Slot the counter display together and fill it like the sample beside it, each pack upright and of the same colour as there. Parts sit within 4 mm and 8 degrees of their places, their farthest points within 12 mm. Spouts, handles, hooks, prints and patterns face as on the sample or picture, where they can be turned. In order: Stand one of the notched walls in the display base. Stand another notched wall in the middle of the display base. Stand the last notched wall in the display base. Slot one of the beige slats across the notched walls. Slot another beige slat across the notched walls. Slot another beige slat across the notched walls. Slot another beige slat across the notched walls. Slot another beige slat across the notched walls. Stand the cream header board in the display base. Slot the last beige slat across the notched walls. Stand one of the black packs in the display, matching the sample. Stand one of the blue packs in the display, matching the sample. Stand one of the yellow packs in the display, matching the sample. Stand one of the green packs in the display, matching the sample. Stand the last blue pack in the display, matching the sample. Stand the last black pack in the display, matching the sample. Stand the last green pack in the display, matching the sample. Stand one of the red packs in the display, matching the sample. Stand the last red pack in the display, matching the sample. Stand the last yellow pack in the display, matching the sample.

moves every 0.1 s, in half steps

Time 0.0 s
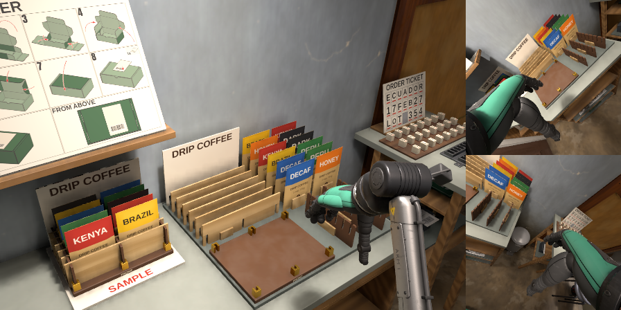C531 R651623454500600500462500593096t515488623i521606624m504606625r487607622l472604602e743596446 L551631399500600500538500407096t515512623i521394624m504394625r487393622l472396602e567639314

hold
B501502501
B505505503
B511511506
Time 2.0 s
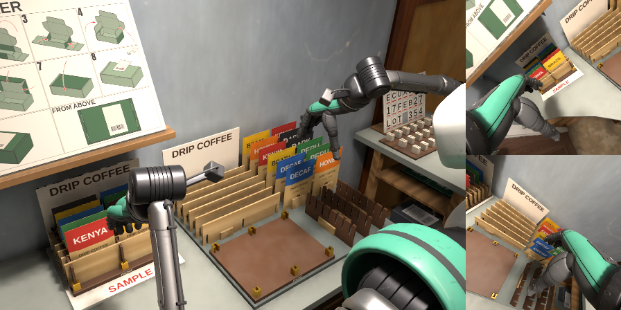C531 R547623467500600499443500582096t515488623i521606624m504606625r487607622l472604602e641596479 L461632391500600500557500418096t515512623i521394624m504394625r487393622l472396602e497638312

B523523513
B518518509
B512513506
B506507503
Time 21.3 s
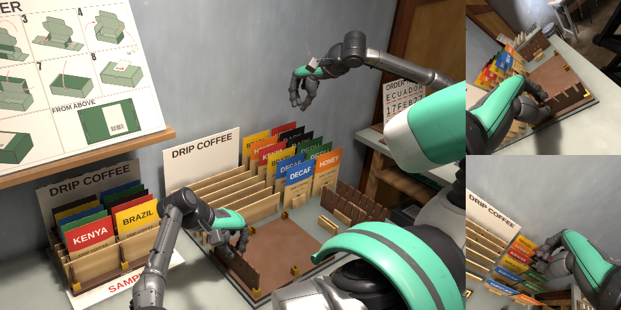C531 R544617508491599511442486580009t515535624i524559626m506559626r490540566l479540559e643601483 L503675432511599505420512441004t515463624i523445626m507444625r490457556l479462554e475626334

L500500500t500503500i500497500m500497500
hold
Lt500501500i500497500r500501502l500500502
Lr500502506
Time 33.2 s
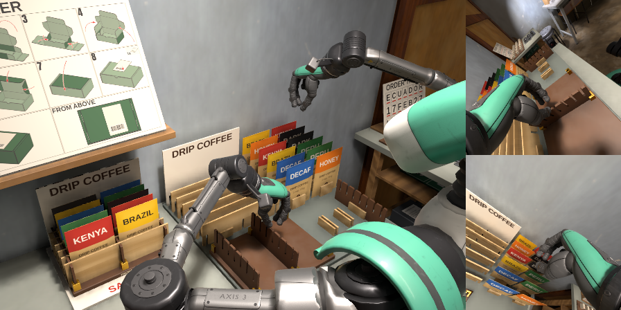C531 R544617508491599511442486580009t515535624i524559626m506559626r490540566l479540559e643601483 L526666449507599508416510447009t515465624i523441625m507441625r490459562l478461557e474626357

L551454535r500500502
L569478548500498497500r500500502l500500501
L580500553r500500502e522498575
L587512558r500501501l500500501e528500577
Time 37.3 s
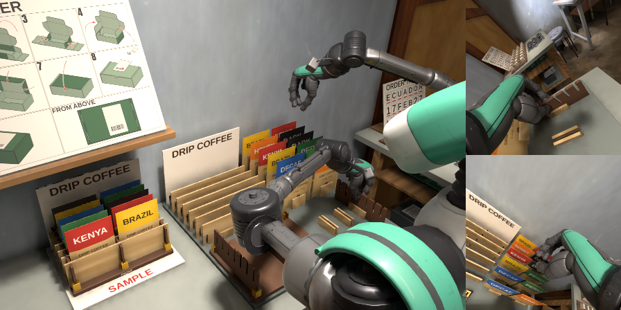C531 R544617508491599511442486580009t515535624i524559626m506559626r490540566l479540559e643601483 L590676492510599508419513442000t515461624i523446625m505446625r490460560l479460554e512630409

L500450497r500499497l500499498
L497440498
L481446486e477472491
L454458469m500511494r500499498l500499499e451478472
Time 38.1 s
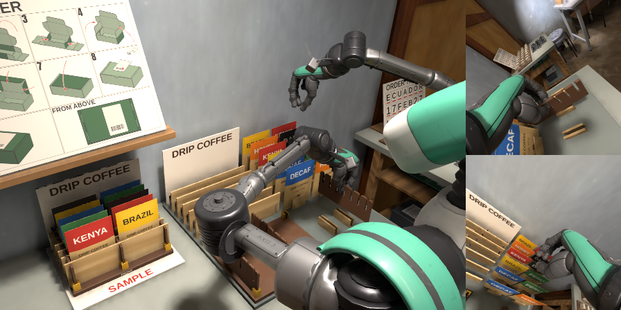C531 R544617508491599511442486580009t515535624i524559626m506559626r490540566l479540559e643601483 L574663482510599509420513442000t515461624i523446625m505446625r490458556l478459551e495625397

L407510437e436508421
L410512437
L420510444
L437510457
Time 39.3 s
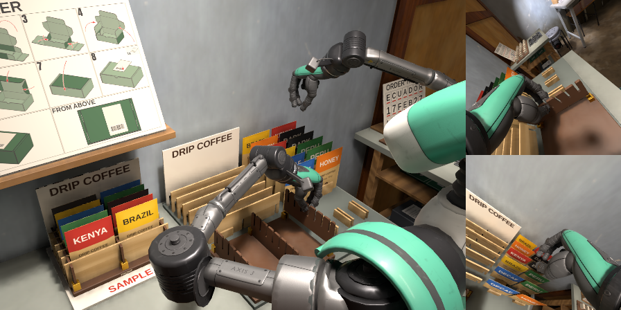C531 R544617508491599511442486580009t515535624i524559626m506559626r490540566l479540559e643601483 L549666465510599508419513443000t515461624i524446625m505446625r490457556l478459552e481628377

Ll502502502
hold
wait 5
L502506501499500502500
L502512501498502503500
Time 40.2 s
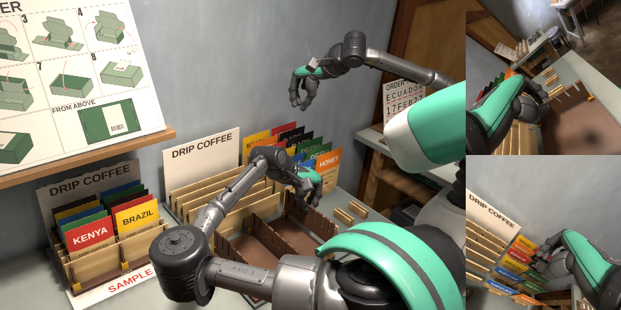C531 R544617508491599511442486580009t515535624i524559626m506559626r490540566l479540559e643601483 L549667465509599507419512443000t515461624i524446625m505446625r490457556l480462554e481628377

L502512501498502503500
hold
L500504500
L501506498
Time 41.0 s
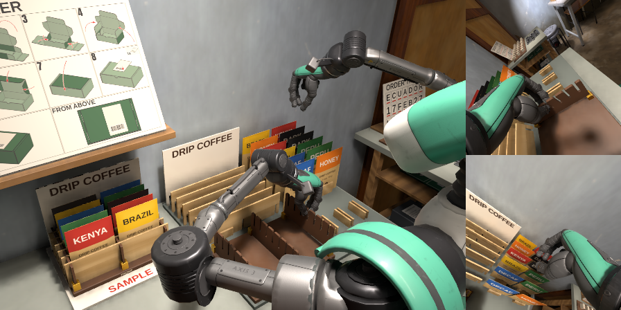C531 R544617508491599511442486580009t515535624i524559626m506559626r490540566l479540559e643601483 L549670465508599507418511443000t515461624i524447625m505446625r490457556l480462554e482629378

hold
hold
L501510498502500501500
L501518498503500502500
L502524497
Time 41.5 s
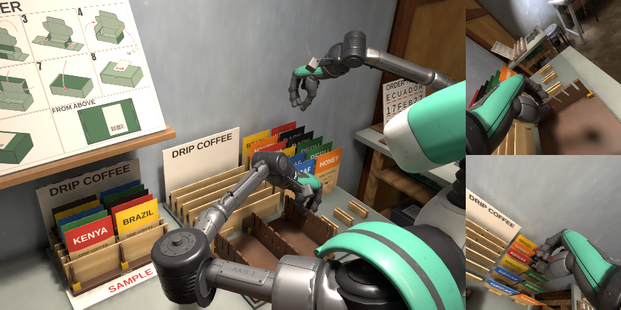C531 R544617508491599511442486580009t515535624i524559626m506559626r490540566l479540559e643601483 L549671465508599508418511443000t515461624i524447625m505446625r490457556l480462554e482629377

L502526497500500503500
L502524497
L502520497
L498512499500500500500
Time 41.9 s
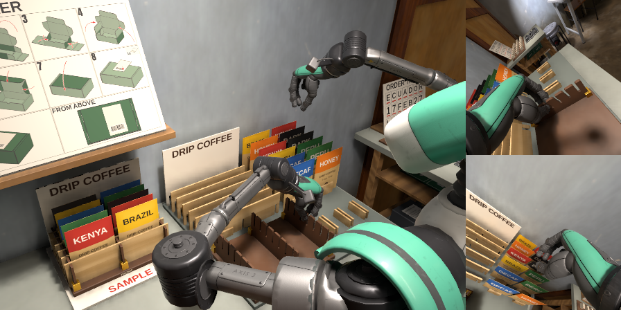C531 R544617508491599511442486580009t515535624i524559626m506559626r490540566l479540559e643601483 L549674465507599509418510443000t515461624i524447625m505446625r490457556l480462554e482631377

L498506499
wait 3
Lt502482493i498509497m500508496l499500500
Lt500494498i499503499m500503499l499500500
Lt500501500i500499500m500499500l501500500
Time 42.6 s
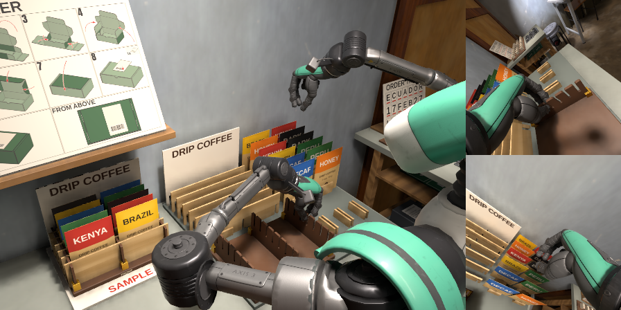C531 R544617508491599511442486580009t515535624i524559626m506559626r490540566l479540559e643601483 L549674465507599509418511443000t515461624i525446625m506446625r490457556l479462554e482631377

Lt500501500i500499500l501500500
Lt500502500i500498500m500498500
Lt500502500i500498500m500498500
Lt500506500i500494500m500493500r500501501l500500501
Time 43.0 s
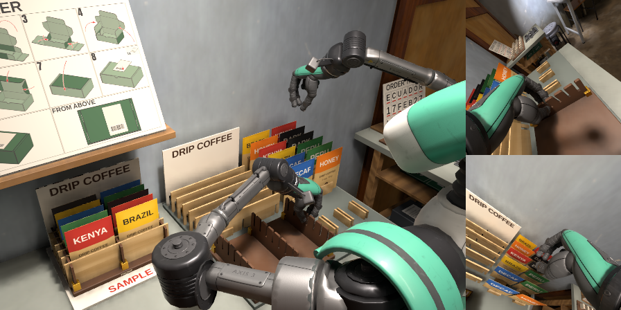C531 R544617508491599511442486580009t515535624i524559626m506559626r490540566l479540559e643601483 L549675465507599508418510443005t515464624i524444625m505444625r490457556l479462554e482631377

Lt500511500i500488500m500488500r500500503l501500502
Lt500511500i500488500m500489500r500501504l500499504
Li499492500m501493500r500501503
Lr500503504l500499503
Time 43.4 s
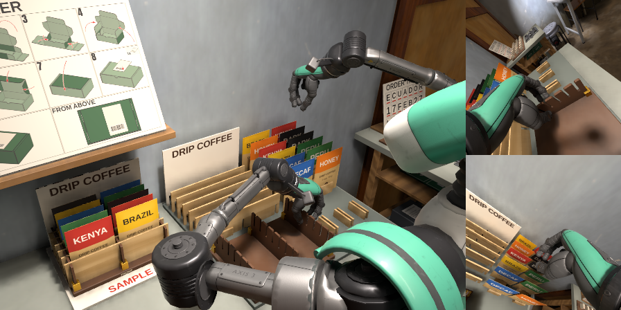C531 R544617508491599511442486580009t515535624i524559626m506559626r490540566l479540559e643601483 L549675465507599508418510443027t514475624i524432625m506432625r490458560l479462557e482631377

Lr500502504
L500496500m500499500r500501505
L500478500r500500502e496484502
L497456498r500500502e493474500
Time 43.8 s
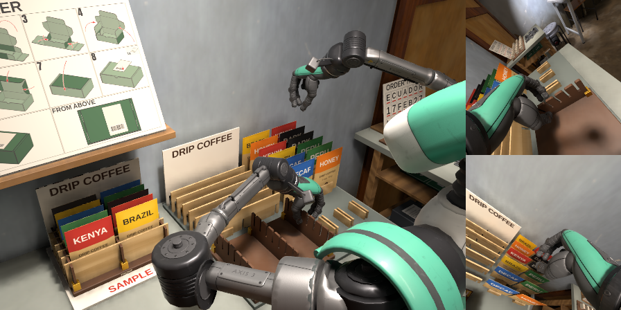C531 R544617508491599511442486580009t515535624i524559626m506559626r490540566l479540559e643601483 L549673465507599508418510443030t514476624i524431625m506431625r490460565l479461559e481630377

L486440485
L471436469500500503500
L450452449502500504500
R498502496 L433470432502500504500
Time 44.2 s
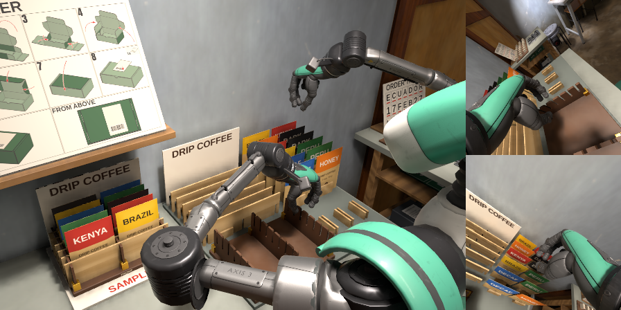C531 R544617508491599511442486580009t515535624i524559626m506559626r490540566l479540559e643601483 L545663461505599509418510443030t514476624i524431625m506430625r490460566l479461559e478625371

R488512486 L425482423501500506500
R474524474 L422484421501500506500e480482402
R459542458 L420484422503500507500e487478399
R447554447 L422482424503500507500e494480396
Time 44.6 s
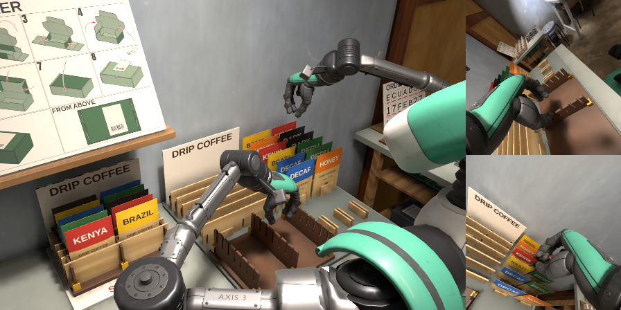C531 R539622503491599511442486580009t515535624i524559626m506559626r490540566l479540559e640602483 L527658444501599511418507443030t514476624i524431625m506430625r490460566l479461559e473621350

R440562439 L423484422500500507500e501482400
R439562438 L422486421500500507500
R439564438 L420484422501498506500
R439562438501500498500 L423484422501500506500
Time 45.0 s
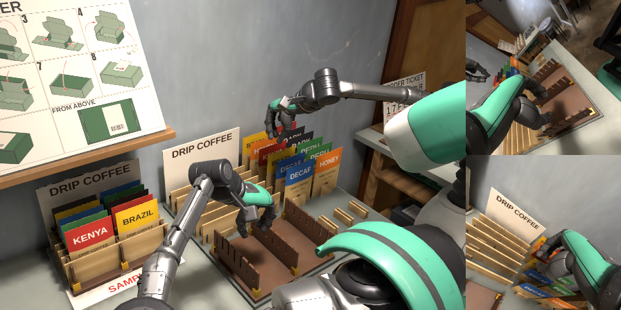C531 R527635491491599511442486580009t515535624i524559626m506559626r490540566l479540559e628605483 L511655428496599513418504442030t514476624i524431625m506430625r490460566l479461559e475618329

R439562438 L423484422501500506500
R440564437500500500500 L423484422501500506500
R443570442 L424484425501500506500
R450576449 L430484429501500506500
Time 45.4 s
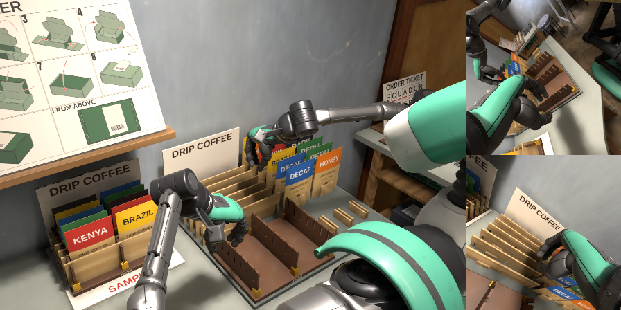C531 R514648478492599511442487580009t515535624i524559626m506559626r490540566l479540559e614609481 L495651412492599514418502442030t514476624i524431625m506430625r490460566l479461559e481613311

R461584462 L442488443501500506500
R473588473500500500500 L458492459
R488578486 L478496479
R496560495
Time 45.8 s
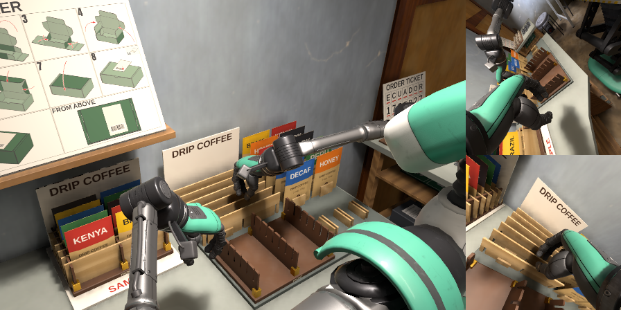C531 R508663472493599510442487580009t515535624i524559626m506559626r490540566l479540559e607616478 L486650404490598515418501442030t514476624i524431625m506430625r490460566l479461559e486611304

R500532500
hold
hold
hold
hold
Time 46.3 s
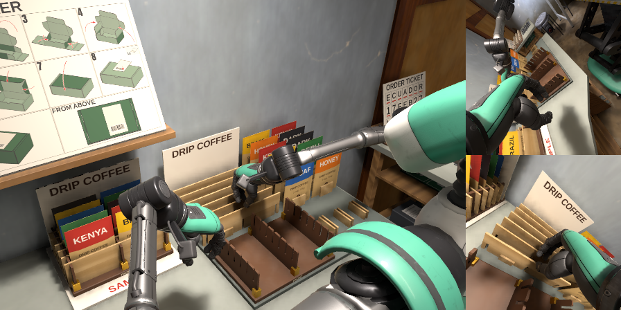C531 R508669471492599510442487580009t515535624i524559626m506559626r490540566l479540559e607618478 L486650403490598514418500442030t514476624i524431625m506430625r490460566l479461559e486611304

hold
Lt501504501i500494501m500504498
Lt500515502i497482502m499517486
Lt500526502i494471501m499526467
Lt500529499i493474498m500519461
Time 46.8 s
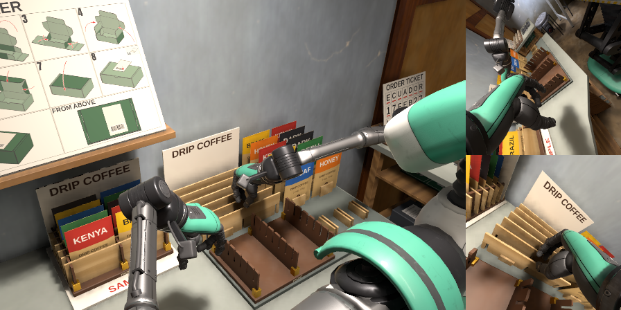C531 R508669471492599510442487580009t515535624i524559626m506559626r490540566l479540559e607618478 L486650403490598514418500442050t514495627i520407628m505453602r490460566l479461559e486611304

Lt500523497i494481496m501509469
Lm501501480
hold
hold
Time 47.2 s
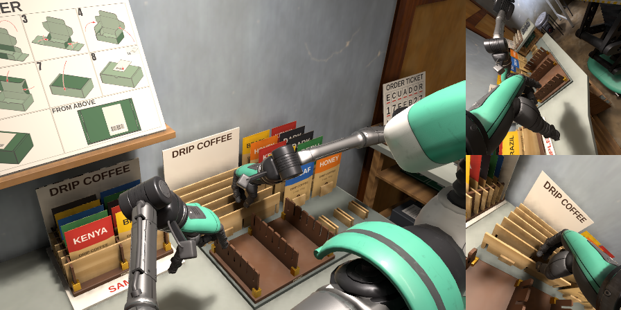C531 R508669472492599510442487580009t515535624i524559626m506559626r490540566l479540559e607618478 L486650403490598514418500442071t515512623i515395624m506456575r490460566l479461559e486611304

hold
R500502500
R501516498498500499500
R502530497
R501536498
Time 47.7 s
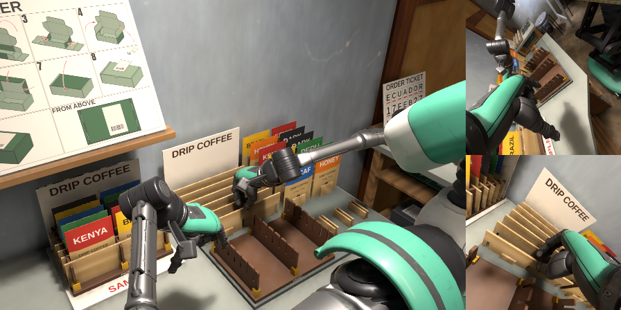C531 R508672471493599510442488580009t515535624i524559626m506559626r490540566l479540559e606619478 L486650403490598514418500442071t515512623i515395624m506456575r490460566l479461559e486611304

R500532500
R500518500
hold
hold
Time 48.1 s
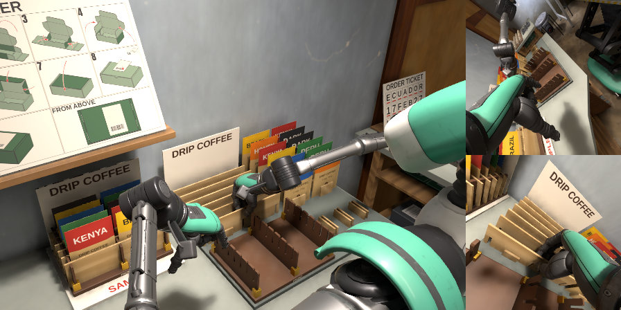C531 R508677471493599510442488580009t515535624i524559626m506558625r490540566l479540559e606621478 L486650403490598514418500442071t515512623i515395624m506456575r490460566l479461559e486611304

Rm501501500
Rt500502500i500496499m501498500
Rt500505500i500493499m500495500
R500500500i500494500
Rt500505500i500495500m500495500
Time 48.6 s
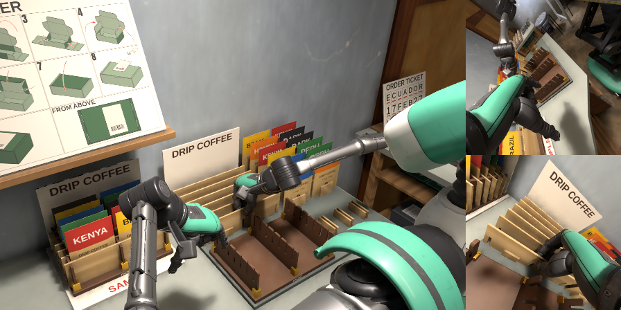C531 R508677471493599510442488580002t515538625i524554626m506555626r490540566l479540559e606621478 L486650403490598514418500442071t515512623i515395624m506456575r490460566l479461559e486611304

Rt500504499i499498499m500499499
Rt501511496i498495497m500496497r500500498l500500498
Rt502518492i497492496m499493495r500500497
Rt502519492i497490496m499491496l500500497
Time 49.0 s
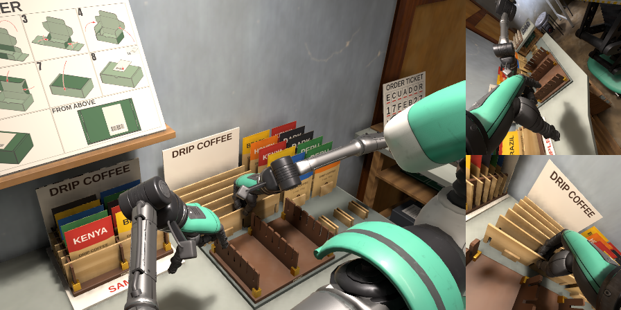C531 R508677471493599510442488580000t515540624i523554625m506554625r490540564l479540558e606621478 L486650403490598514418500442071t515512623i515395624m506456575r490460566l479461559e486611304

Rm499491496r500500497
Rr500500497l501500498
Rr500500497l501501498
Rr500500497l501501498
R500496500
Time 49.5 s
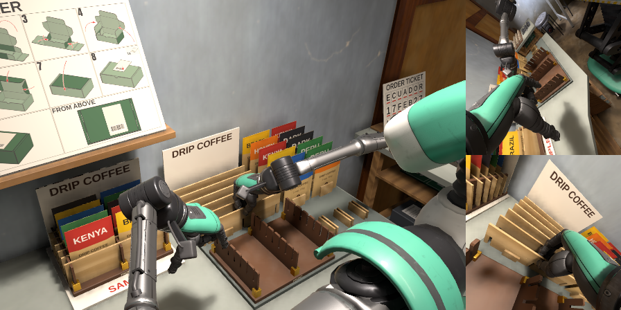C531 R508677471493599510442488580000t515540624i523554625m506554625r490540561l479540555e606621478 L486650403490598514418500442071t515512623i515395624m506456575r490460566l479461559e486611304

R500480500r500501497l500500498
R501462498
R501448498
R501442498r500501498l500501498
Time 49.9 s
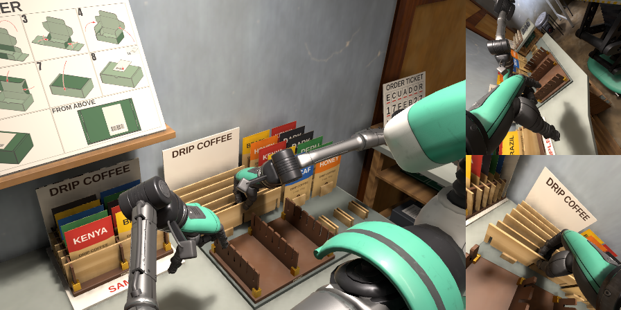C531 R508670471493599510442488580000t515540624i523554625m506554625r490541558l479541553e607618478 L486650403490598514418500442071t515512623i515395624m506456575r490460566l479461559e486611304

R502440497
R506438492
R515438479r499501499
R527440463
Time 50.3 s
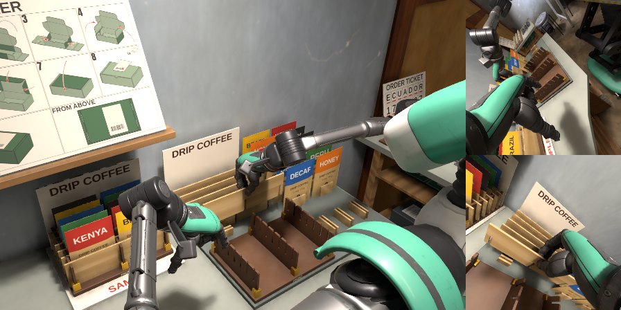C531 R510658469493599510442488580000t515540624i523554625m506554625r490542556l478542551e607613478 L486650403490598514418500442071t515512623i515395624m506456575r490460566l479461559e486611304

R541454443
R553472427
R559488415498500499500
R563494410
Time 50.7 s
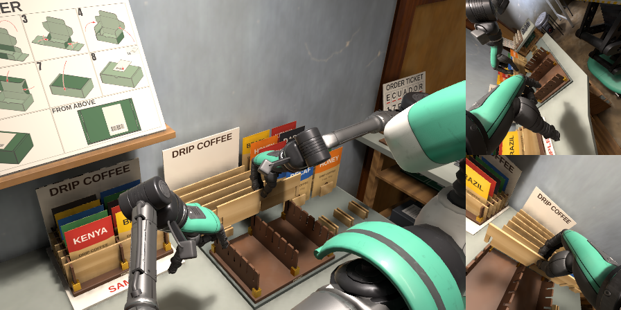C531 R520651456492599510442488580000t515540624i523554625m506554625r490542556l478542551e609609479 L486650403490598514418500442071t515512623i515395624m506456575r490460566l479461559e486611304

R563498410
R561500413e487476493
R547512432e489466495
R532520456e490466493
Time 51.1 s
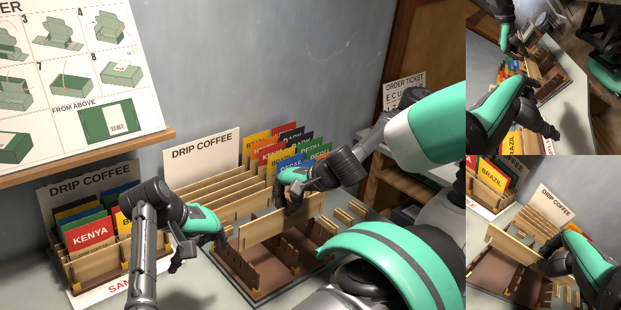C531 R531651440492599510442488580000t515540624i523554625m506554625r490542556l478542551e607605478 L486650403490598514418500442071t515512623i515395624m506456575r490460566l479461559e486611304

R515518479498500499500e497484498
Re500494500
hold
R500502500
Rt501518493r500501499l501499502
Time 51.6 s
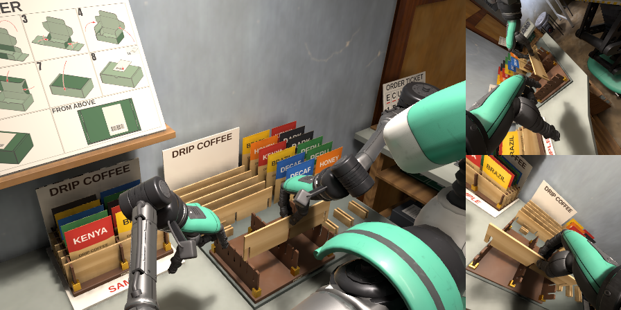C531 R534654436493599509442488580000t515540624i523554625m506554625r490542556l478542551e607603478 L486650403490598514418500442071t515512623i515395624m506456575r490460566l479461559e486611304

R500500500
hold
Rt502518493l501498501
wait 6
R500506500
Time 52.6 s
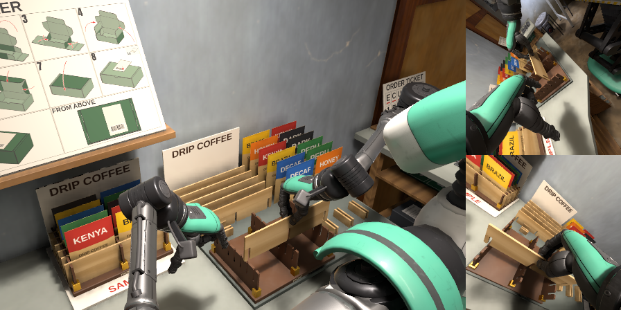C531 R534654437493599509442489580000t515540624i523553625m506554625r490543556l479539553e607603477 L486650403490598514418500442071t515512623i515395624m506456575r490460566l479461559e486611304

R500512500
R501520498
R501526498
R500528500
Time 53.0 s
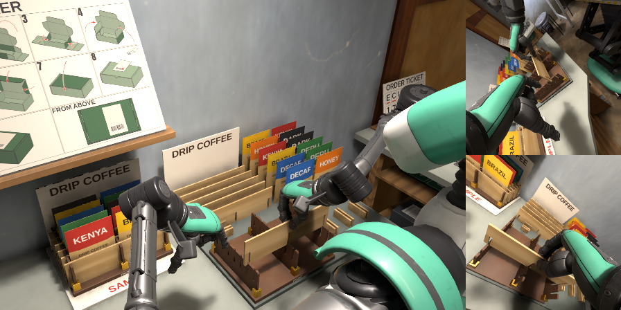C531 R534658436493599509442489580000t515540624i523554625m506554625r490543556l479539553e606605478 L486650403490598514418500442071t515512623i515395624m506456575r490460566l479461559e486611304

R500530500
R500528500
R500528500
R500522500
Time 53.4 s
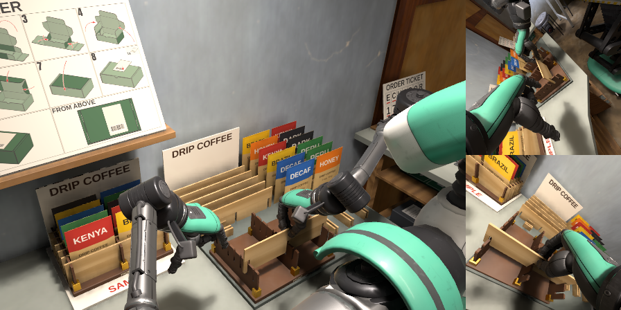C531 R534663436493599509442489580000t515540624i523553625m506554625r490543556l479539553e606607478 L486650403490598514418500442071t515512623i515395624m506456575r490460566l479461559e486611304

R502518501
hold
R502504501
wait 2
Rt501509497i499495498m500496498l500499501
Rt499500500i500499500m500499500l500500501
Rt500499500i500501500m500501500l500501500
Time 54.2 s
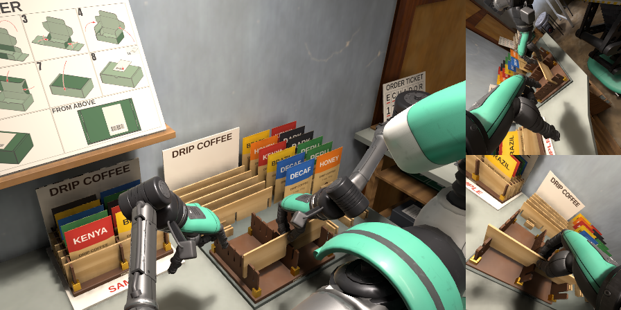C531 R534666436493599509442489580001t515538624i523554626m507554625r490543556l478539554e605608478 L486650403490598514418500442071t515512623i515395624m506456575r490460566l479461559e486611304

Rt500499500i500502500m500502500l500501500
Rt500498500i500502500m500502500
Ri500503500m500503500
Rt500498500
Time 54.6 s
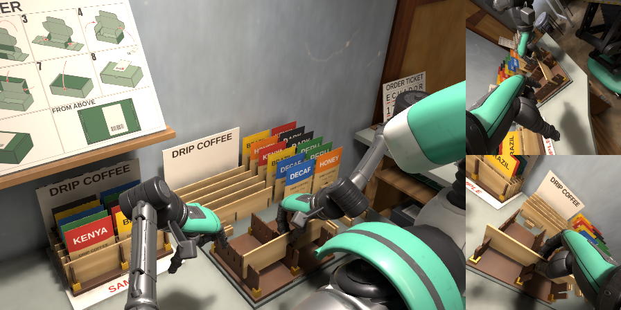C531 R534666436493599509442489580005t515536624i523556626m506556625r490543556l478539553e606608478 L486650403490598514418500442071t515512623i515395624m506456575r490460566l479461559e486611304

Ri500502500r500499502l501500501
Rm500501500r501496504l500500503
Rr500499505l501500503
Ri501501500r500499504l501500503
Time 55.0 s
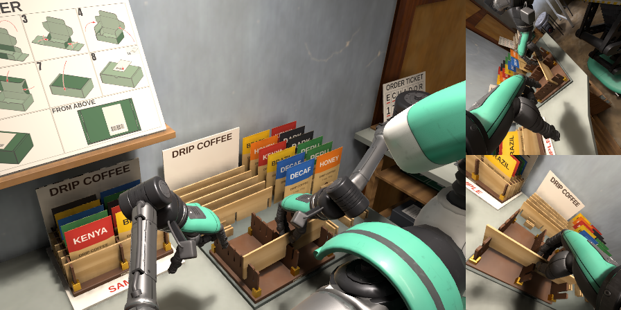C531 R534666436493599509442489580008t515535624i523558626m506558625r490540559l478539556e606608478 L486650403490598514418500442071t515512623i515395624m506456575r490460566l479461559e486611304

Rr499501505l500501503
R500488500l500500502
R500466500r500501503l500500502
R493444510r500500502
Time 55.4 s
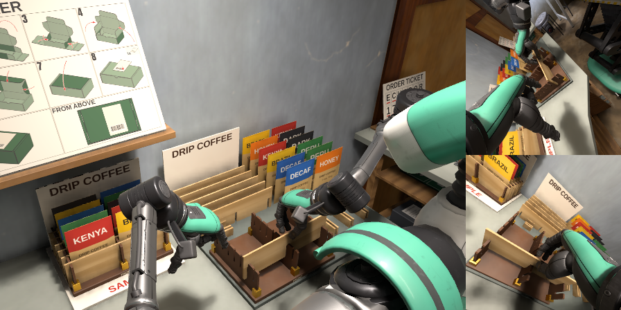C531 R534662437493599509442489580008t515535624i524559626m506558625r490541564l478539559e606607478 L486650403490598514418500442071t515512623i515395624m506456575r490460566l479461559e486611304

R481428526
R466444547
R452480569r500499501
R443516582
